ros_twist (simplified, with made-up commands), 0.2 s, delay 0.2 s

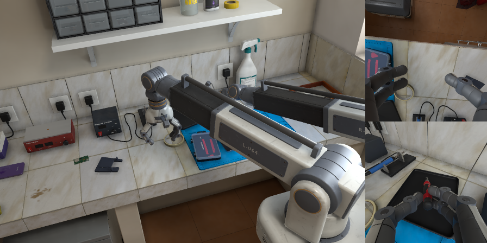R 822 227 88, 68 49 -54, 59 -81 1, 6, tips 0 -13 145, 12 11 146, -12 10 147. L 541 445 165, 0 1 -100, -6 100 1, 60, tips 0 39 137, 12 -38 138, -12 -38 138. Camera -360 583 896, 79 -19 -59, -28 -96 -7

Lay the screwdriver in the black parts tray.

right_twist: {linear: {x: 0.001, y: 0.002, z: -0.087}, angular: {x: 0.00, y: 0.00, z: 0.00}}
right_gripper: {position: 0.000}
right_thumb: {thumb_x: 0.000, thumb_y: 0.000, thumb_z: 0.000}
right_index: {index_x: 0.000, index_y: 0.000, index_z: 0.000}
right_middle: {middle_x: 0.000, middle_y: 0.000, middle_z: 0.000}
left_twist: {linear: {x: 0.000, y: 0.000, z: 0.000}, angular: {x: 0.00, y: 0.00, z: 0.00}}
left_gripper: {position: 0.060}
left_thumb: {thumb_x: 0.000, thumb_y: 0.000, thumb_z: 0.000}
left_index: {index_x: 0.000, index_y: 0.000, index_z: 0.000}
left_middle: {middle_x: 0.000, middle_y: 0.000, middle_z: 0.000}
